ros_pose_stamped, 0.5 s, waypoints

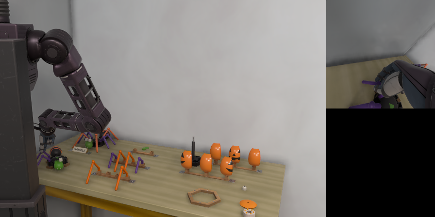R 396 24 69, -7 20 -98, 98 19 -3, 5, tips 13 30 104, 19 48 105, 4 48 105, -9 36 47, -18 35 43. Base. Camera -1007 -462 611, 97 -4 -24, -4 -100 0
pose: {position: {x: 0.3956, y: 0.0239, z: 0.0695}, orientation: {x: -0.635, y: -0.764, z: -0.056, w: 0.093}}
gripper: {position: 0.0052}
thumb: {thumb_x: 0.0127, thumb_y: 0.0302, thumb_z: 0.1042}
index: {index_x: 0.0193, index_y: 0.0480, index_z: 0.1050}
middle: {middle_x: 0.0042, middle_y: 0.0480, middle_z: 0.1051}
ring: {ring_x: -0.0085, ring_y: 0.0359, ring_z: 0.0473}
little: {little_x: -0.0180, little_y: 0.0349, little_z: 0.0429}
base: {forward: 0.0000, left: 0.0000, turn_left: 0.000}

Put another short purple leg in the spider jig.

pose: {position: {x: 0.3957, y: 0.0214, z: 0.0633}, orientation: {x: -0.633, y: -0.765, z: -0.064, w: 0.097}}
gripper: {position: 0.0000}
thumb: {thumb_x: 0.0121, thumb_y: 0.0400, thumb_z: 0.1009}
index: {index_x: 0.0189, index_y: 0.0436, index_z: 0.1034}
middle: {middle_x: 0.0046, middle_y: 0.0413, middle_z: 0.1020}
ring: {ring_x: -0.0086, ring_y: 0.0361, ring_z: 0.0472}
little: {little_x: -0.0177, little_y: 0.0349, little_z: 0.0428}
